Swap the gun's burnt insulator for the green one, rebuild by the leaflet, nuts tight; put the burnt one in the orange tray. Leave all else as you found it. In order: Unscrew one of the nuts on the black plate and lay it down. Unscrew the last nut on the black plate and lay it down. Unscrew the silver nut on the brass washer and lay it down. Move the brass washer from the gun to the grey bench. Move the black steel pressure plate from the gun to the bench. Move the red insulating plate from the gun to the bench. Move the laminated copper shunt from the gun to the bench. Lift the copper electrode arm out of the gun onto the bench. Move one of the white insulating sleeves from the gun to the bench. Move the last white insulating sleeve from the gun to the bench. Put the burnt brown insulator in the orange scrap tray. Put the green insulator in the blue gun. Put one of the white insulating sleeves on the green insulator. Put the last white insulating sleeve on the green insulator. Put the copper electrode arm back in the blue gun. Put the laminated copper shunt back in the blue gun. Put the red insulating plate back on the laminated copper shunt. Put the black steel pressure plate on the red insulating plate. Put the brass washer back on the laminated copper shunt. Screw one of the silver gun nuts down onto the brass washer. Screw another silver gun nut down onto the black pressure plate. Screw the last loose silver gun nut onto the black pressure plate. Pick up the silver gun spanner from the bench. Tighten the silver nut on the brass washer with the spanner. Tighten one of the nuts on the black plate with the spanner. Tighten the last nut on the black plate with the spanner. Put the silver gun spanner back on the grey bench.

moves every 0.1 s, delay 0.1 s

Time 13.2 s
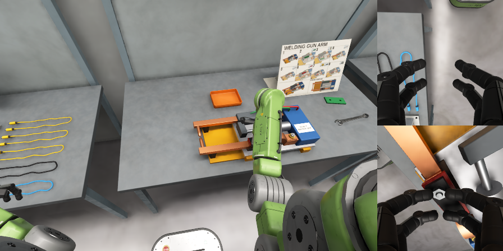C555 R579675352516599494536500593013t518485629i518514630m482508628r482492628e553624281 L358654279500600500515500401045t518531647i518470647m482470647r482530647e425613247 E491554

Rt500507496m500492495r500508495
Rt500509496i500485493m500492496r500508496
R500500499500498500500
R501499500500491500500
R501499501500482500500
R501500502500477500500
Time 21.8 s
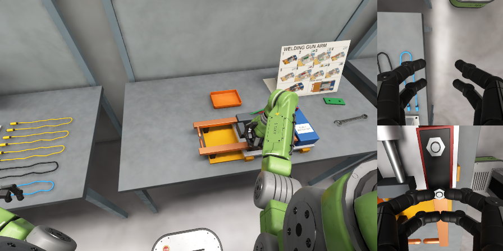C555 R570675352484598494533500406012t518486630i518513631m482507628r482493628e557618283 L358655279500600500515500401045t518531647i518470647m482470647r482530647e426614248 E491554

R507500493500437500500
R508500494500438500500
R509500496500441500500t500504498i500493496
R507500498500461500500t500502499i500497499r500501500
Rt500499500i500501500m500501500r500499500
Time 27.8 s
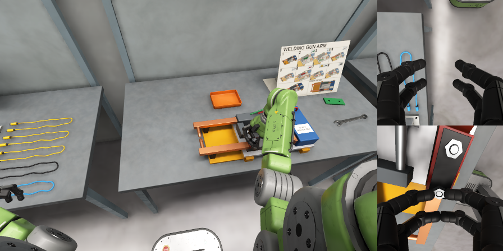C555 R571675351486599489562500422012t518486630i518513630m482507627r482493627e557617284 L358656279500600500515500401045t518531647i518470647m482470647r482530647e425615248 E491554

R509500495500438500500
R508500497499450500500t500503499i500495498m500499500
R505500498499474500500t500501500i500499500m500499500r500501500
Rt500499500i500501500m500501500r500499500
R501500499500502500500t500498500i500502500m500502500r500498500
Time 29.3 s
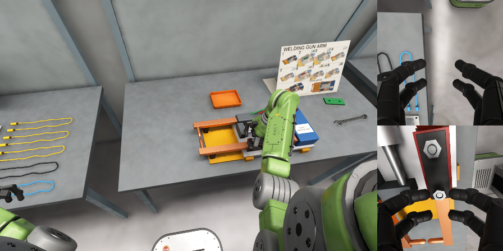C555 R570675354483599503484500401026t518479630i518520630m482520630r482480630e557627279 L358656279500600500515500401045t518531647i518470647m482470647r482530647e425615247 E491554

R505500507500562500500
R506500505500561500500
R507500504500561500500
R508500502500561500500
R509499501501562500500
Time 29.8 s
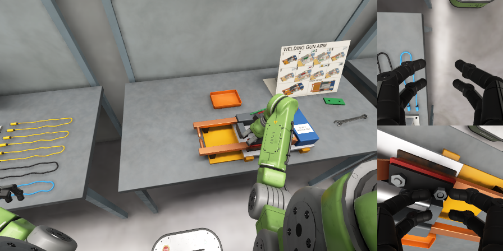C555 R573675358495599516405500468025t518479631i518520630m482520630r482480630e555634276 L358656279500600500515500401045t518531647i518470647m482470647r482530647e425615248 E491554

R509499499500562500500
R508500497500561500500
R508500495500561500500
R507500493500561500500
R506499493500561500500
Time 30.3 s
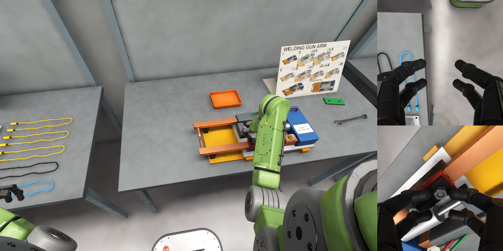C555 R577675357510599514420500560025t518479631i518520630m482520630r482480630e554636276 L358656279500600500515500401045t518531647i518470647m482470647r482530647e425615248 E491554

R503500492500561500500
R502500491500561500500
R500500491500561500500t500505500i500495500m500495500r500505500
R499499491500561500500
R498499493500550500500t500505500i500495500m500495500r500505500
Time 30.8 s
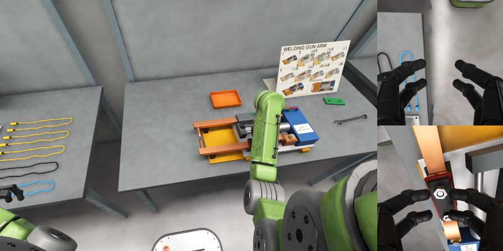C555 R579675352517599496527500596020t518482631i518518630m482518631r482482630e554635283 L358656279500600500515500401045t518531647i518470647m482470647r482530647e425615247 E491554

R499499496500527500500t500503500i500495500m500495500r500505500
Rt500499500i500495500m500495500r500505500
R501500499500501500500t500499499i500498499m500498499r500502499
Rt500502498i500496497m500497498r500503498
Rt500505497i500493495m500495496r500505496
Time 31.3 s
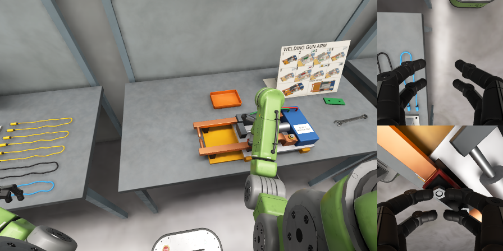C555 R578675351514598490559500581015t518483631i518514631m482512630r482488630e554634284 L358656279500600500515500401045t518531647i518470647m482470647r482530647e425615247 E491554

R501499500500488500500t500504498i500495497m500496497r500504497
R502499503500466500500t500505499i500493498m500496499r500504499e498498494 Le500501500
R502499505500447500500i500494498
R501499507500439500500m500499501r500501501
R500500507500439500500
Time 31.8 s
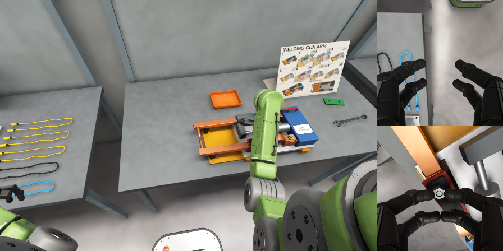C555 R579676353517598498511500599012t518486630i518514631m482507628r482493628e553635280 L358657279500600500515500401045t518531647i518470647m482470647r482530647e425616247 E491554

R498500507500438500500t500503498i500493497
R497500506500438500500
R495500504500439500500
R494500503500439500500
R493500501500438500500t500502499
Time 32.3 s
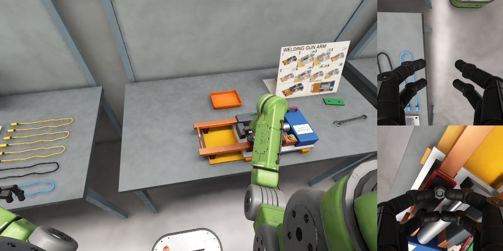C555 R577676357511599513424500565012t518486630i518514631m482507628r482493628e553636277 L358657279500600500515500401045t518531647i518470647m482470647r482530647e425616247 E491554

R493500500500438501500
R493500498500438501500
R494500496500439500500
R494500495501438500500
R495500493500438501500
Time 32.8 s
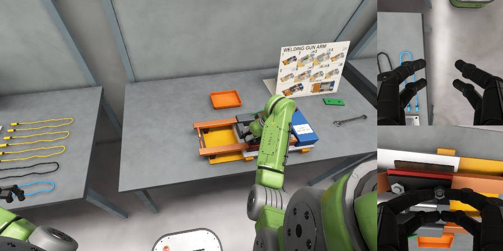C555 R572676357492599515412500452012t518486630i518514631m482507628r482493628e556633277 L358657279500600500515500401045t518531647i518470647m482470647r482530647e425616247 E491554

R497500492500439501500
R499500491500439500500
R500500491500438500500
R502500491500438500500
R503500491500438500500
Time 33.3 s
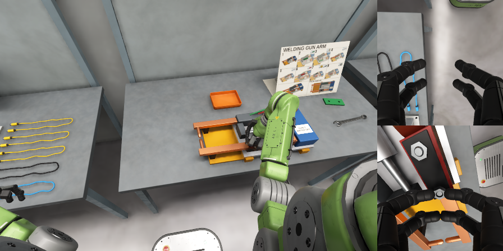C555 R570675354483599502491500400012t518486630i518514631m482507628r482493628e557627280 L358657279500600500515500401045t518531647i518470647m482470647r482530647e425616248 E491554

R505500491500439500500
R507500492499438500500
R508500494499438500500
R509500495500439500500
R507500497500450500500t500502499i500497498r500499500
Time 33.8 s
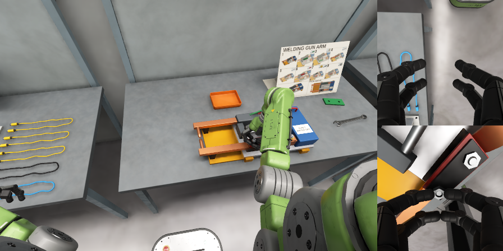C555 R572675349492599485590500456012t518485630i518513630m482507628r482493628e557616285 L358657279500600500515500401045t518531647i518470647m482470647r482530647e425616248 E491554

R504500498499473500500t500501500i500499500r500500501
R502500499499493500500t500499500i500501500m500501500r500499500
R501500499500502500500t500498500i500501500m500502500r500498500
R499500499500513500500t500497500i500502500m500503500r500497500
R496500500500535500500t500497500i500503500m500504500r500497500e502501500 Le500501500
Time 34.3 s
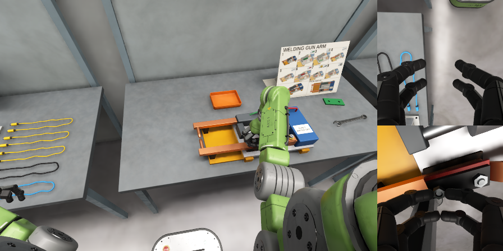C555 R574675349498598483599500488015t518484630i518514631m482508628r482492628e556615285 L358657279500600500515500401045t518531647i518470647m482470647r482530647e425616248 E491554

R494500502500553500500t500494500i500507500m500510501r500491501
R494500504500560500500t500497500i500505500m500510502r500491501
R495500505500561500500t500499500
R496499506500561500500r500496501
R497500507500562500500m500502501
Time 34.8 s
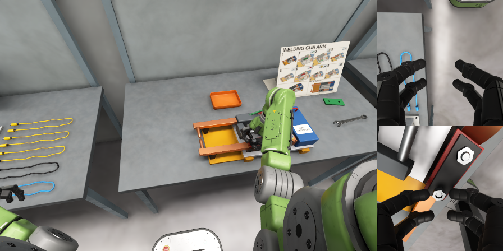C555 R571676351485598491547500412026t518479630i518521631m482519630r482481630e557621282 L358657279500600500515500401045t518531647i518470647m482470647r482530647e425616247 E491554

R499500508500562500500
R501500507500561500500
R503500507500561500500
R505500506500562500500
R506500505501562500500
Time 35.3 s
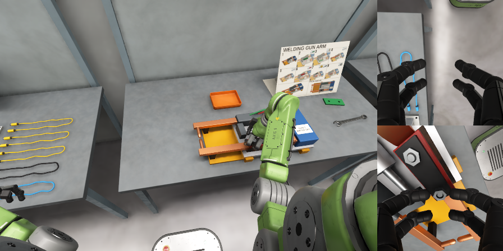C555 R571676356486599509444500417026t518479630i518521631m482520631r482480630e556631278 L358657279500600500515500401045t518531647i518470647m482470647r482530647e425616248 E491554

R507500503501561500500
R508500502500561500500
R509500501500561500500
R508501499500561500500
R508501497500561500500
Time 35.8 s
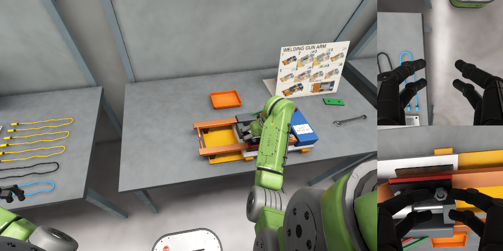C555 R575676358502598517401500511026t518479630i518521631m482520631r482480630e554636275 L358657279500600500515500401045t518531647i518470647m482470647r482530647e425616248 E491554

R508500496500561500500
R507500494500561500500
R506499492500561500500
R504500491500561500500
R502500491500561500500
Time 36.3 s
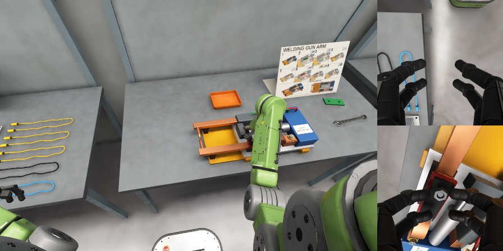C555 R579676355516598506463500593026t518479630i518521631m482520631r482480630e553636279 L358657279500600500515500401045t518531647i518470647m482470647r482530647e425616248 E491554

R500500491500561500500t500506500i500495500m500495500r500504500
R499500491500561500500
R498500493500551500500i500495500m500495500r500505500
R499500496500528500500t500503500i500495500m500495500r500504500
Rt500498500i500495500m500495500r500504501
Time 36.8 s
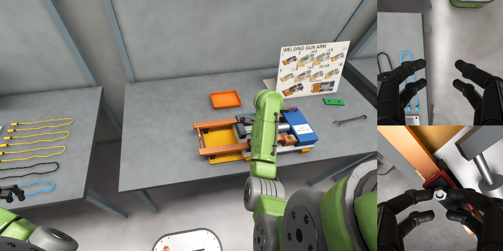C555 R578677350515598490557500582016t518484631i518516631m482515631r482484630e554635284 L358657279500600500515500401045t518531647i518470647m482470647r482530647e425616247 E491554

Rt500497500i500500499m500495500r500505501
Rt500500499i500498499m500499500r500501500
Rt500503499i500495498m500497498r500502498
Rt500505498i500493497m500497497r500503497
R500499498t500505499i500493497m500496498r500504498
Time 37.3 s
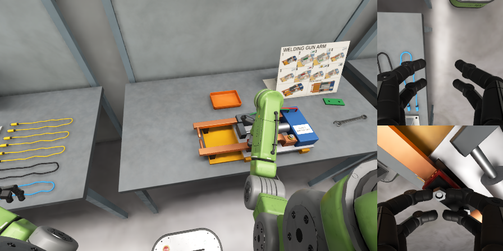C555 R578677350514598490559500581014t518484630i518514631m482509629r482489629e554635284 L358657279500600500515500401045t518531647i518470647m482470647r482530647e425616247 E491554

Ri500493497
hold
R500499498
Rt500503498
R501499499500497500500
R502499501500478500500
R503499504500454500500
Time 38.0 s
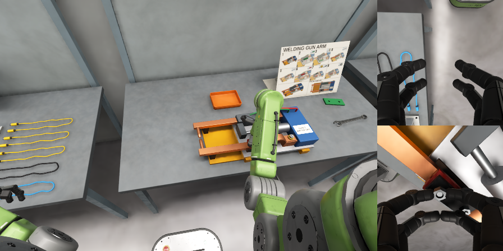C555 R578677350514598490558500582013t518485630i518514631m482507628r482492628e554635283 L358657279500600500515500401045t518531647i518470647m482470647r482530647e425616247 E491554

R502499506500440500500
R500499507500437501500
R498499506500436501500
R497499506501436500500
R495499505501436500500
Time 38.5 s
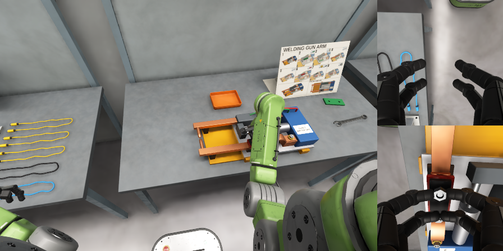C555 R578676355515599507456500590013t518486630i518515631m482507628r482492628e553637277 L358657279500600500515500401045t518531647i518470647m482470647r482530647e425616247 E491554

R494499503500436500500
R493499501500436500500
R493500500501436500500
R493499498501436501500t500502499
R493499496500436500500
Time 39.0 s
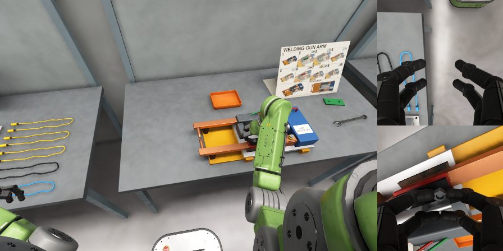C555 R575676357502599517401500511013t518486630i518515631m482507628r482492628e554636275 L358657279500600500515500401045t518531647i518470647m482470647r482530647e425616247 E491554

R493500495500436500500
R494500493500436500500
R496499492500436501500
R498499491500437501500
R499499491500437500500
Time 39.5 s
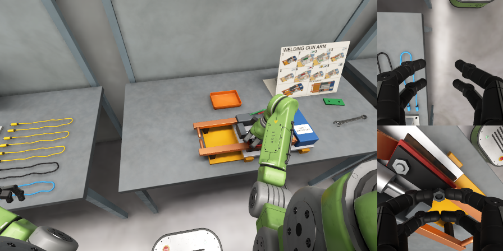C555 R570676355484599507458500409013t518485630i518513631m482507628r482492628e557630279 L358657279500600500515500401045t518531647i518470647m482470647r482530647e425616247 E491554

R501499490500437500500
R503499490500437500500
R504499491500437501500
R506499492500436500500
R507499493500436500500
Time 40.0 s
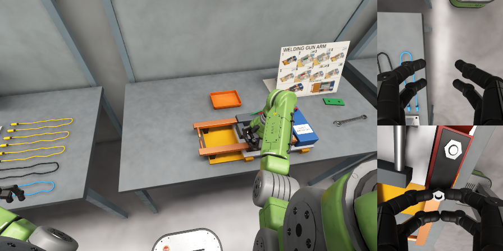C555 R571676350486598489563500422013t518484631i518513631m482507628r482492628e557620284 L358657279500600500515500401045t518531647i518470647m482470647r482530647e425616247 E491554

R508499495500437500500
R508499496500440500500
R506498497500459500500
R503497498
R501495498500497500500
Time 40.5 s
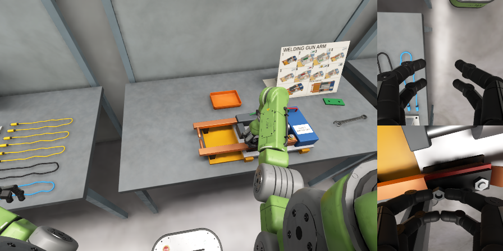C555 R575676348501598483600500503013t518484631i518513631m482507628r482492628e556614284 L358657279500600500515500401045t518531647i518470647m482470647r482530647e425616247 E491554

R500492498500502500500
R498490499500513500500
R497490500500524500500
R498492500500520500500
R499496500500509501500
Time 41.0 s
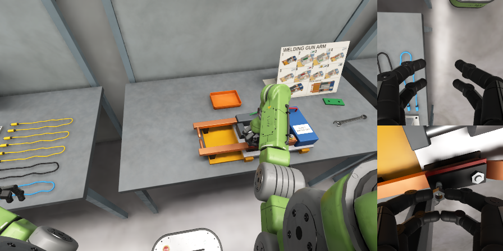C555 R574672348498598483599500483013t518484631i518513631m482507628r482492628e556614285 L358657279500600500515500401045t518531647i518470647m482470647r482530647e425616248 E491554

hold
hold
R493494497500502500500
R482490494500506500500
R464494490500511500500
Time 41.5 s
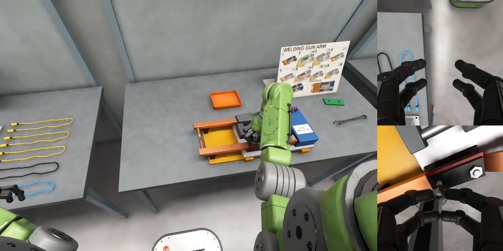C555 R572671348496598483598500479013t518484631i518513631m482507628r482492628e556613284 L358657279500600500515500401045t518531647i518470647m482470647r482530647e425616247 E491554

R448503486500515500500
R438508484500518500500
R434510484500520500500
R433511484500521501500
R434511484500521501500
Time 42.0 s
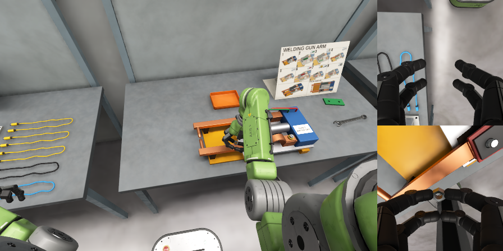C555 R547672342493599485589499454013t518484631i518513631m482507628r482492628e548619275 L358657279500600500515500401045t518531647i518470647m482470647r482530647e425616248 E491554

R435511484500520501500
R434511483500520501500
R433512483500520501500
R434513484500521501500
R435517485500521502500
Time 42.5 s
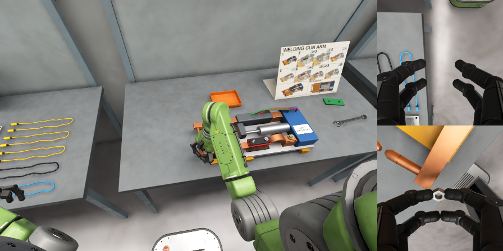C555 R509678334488599489564499423013t518484631i518513631m482507628r482492628e541631269 L358657279500600500515500401045t518531647i518470647m482470647r482530647e425616248 E491554

R437522486500521502500
R438527486500521502500
R440529486500521501500
R443529487501520501500
R449527489501518502500
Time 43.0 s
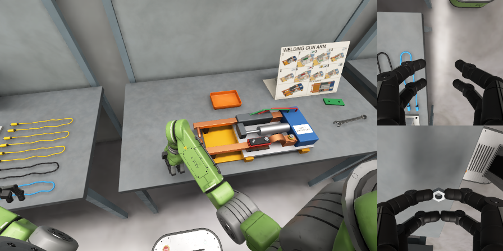C555 R477691327485599493532498405013t518484631i518513631m482507628r482492628e532638270 L358657279500600500515500401045t518531647i518470647m482470647r482530647e426616248 E491554

R463525491501513502500
R478522495501508502500
R491520498
R497518499i500496498
R500511500t500501499i500498499
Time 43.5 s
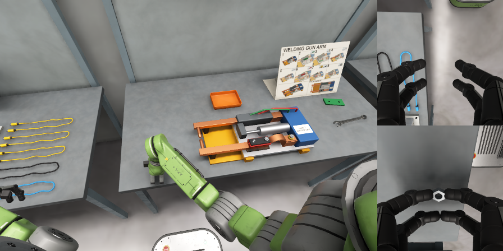C555 R463703324484599497516500401013t518484631i518513631m482507628r482492628e528639271 L359657279500600500515500401045t518531647i518470647m482470647r482530647e426616248 E491554

R501504500t500499500i500501500m500501500r500499500
Rt500498500i500501500m500502500r500498500
Rt500498500i500502500m500503500r500497500
Rt500497500i500503500m500503500r500497500
Rt500494501i500506500m500508501r500492501
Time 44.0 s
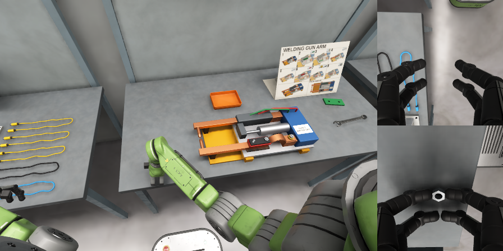C555 R463705324483598497516500401016t518482630i518514631m482509628r482490628e528640271 L358657279500600500515500401045t518531647i518470647m482470647r482530647e426616248 E491554

Rt500493501i500508500m500510501r500491501
Ri500507500m500508501r500493501
Ri500505500m500505501r500496501
Rr500498501
Ri500501501
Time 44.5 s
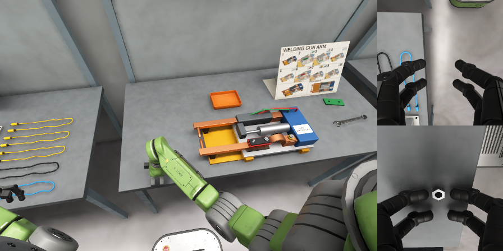C555 R463705324483598497516500401031t518476630i518523630m482520630r482481630e528640271 L358657279500600500515500401045t518531647i518470647m482470647r482530647e426616248 E491554

Rt500499501i500500501
Rt500500501i500499501
Rt500502500
R501499500t500505499i500496499m500496499r500504499
R502490500t500506498i500493497m500493498r500507497
R507479502500503500500t500501500i500499500m500501500r500499500
R521470507500518500500t500499501m500504501
R536469511500533500500r500495502
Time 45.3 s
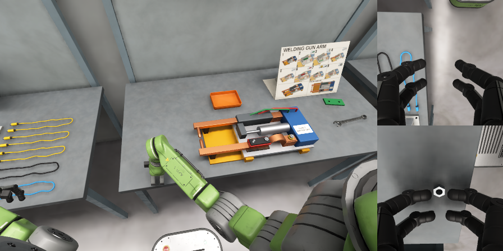C555 R465700325483599498512500401022t518480630i518519629m482517629r482483629e530639269 L358657279500600500515500401045t518531647i518470647m482470647r482530647e426616247 E491554

R547470515500543500500
R551471517500546500500 L502499499500500500500
R552472518499547500500 L501499499
R552474518499546499500
R552477520500546499500
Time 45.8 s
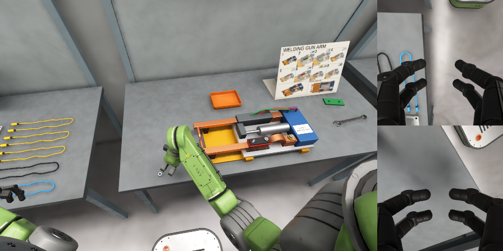C555 R488685333485598510441499419025t518479631i518520630m482520630r482480631e539640264 L358657279500600500515500401045t518531647i518470647m482470647r482530647e425616248 E491554

R554481523500547499500
R554486528499547499500
R555488533499547499500
R558490532500547499500
R561490528500547499500
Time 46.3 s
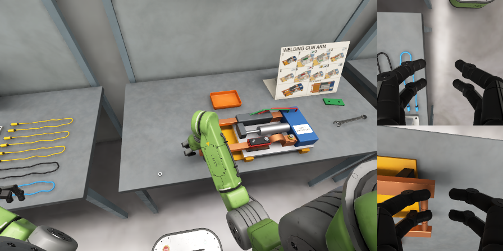C555 R513677346496599516402499480025t518479631i518520630m482521630r482480631e542639267 L358657279500600500515500401045t518531647i518470647m482470647r482530647e425616248 E491554

R565491522500547499500
R567490517500547499500
R568491508500546499500
R568491501500547499500
R565492493500546499500
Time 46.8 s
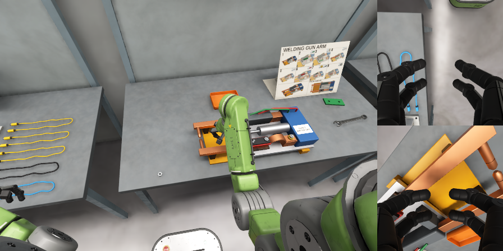C555 R549672356510599513423499564025t518479631i518520630m482521630r482480631e547637276 L358657279500600500515500401045t518531647i518470647m482470647r482530647e425616247 E491554

R561493488500547499500
R558494490500546499500
R557495496500546499500
R556496502499546499500
R552498505499543499500
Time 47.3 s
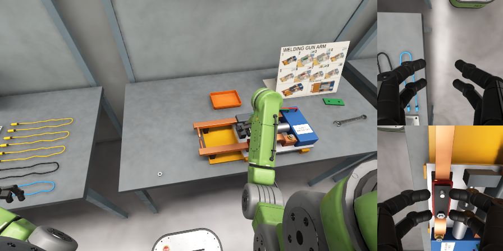C555 R576669352516599503486499599025t518479631i518520630m482521630r482480631e553635280 L358657279500600500515500401045t518531647i518470647m482470647r482530647e425616248 E491554

R540505505500532499500e516492519
R525514502500520499500e510497509
R512519500500510499500
R503519499t500505500i500497500m500498500r500503500
R499512499t500507500i500495500m500495500r500505500
